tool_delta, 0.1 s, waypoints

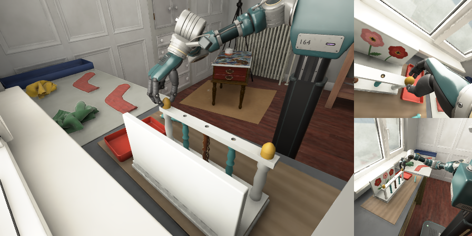R -50 273 522, 0 100 -1, -88 0 -48, 24, tips 15 27 125, 24 66 126, 6 66 126, -10 41 66, -21 39 59. Base. Camera 484, -3 55 84, 100 5 0

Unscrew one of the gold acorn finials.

R500500500500499534483t501508498i499497499m500497499r500500499l500501499 B500499500
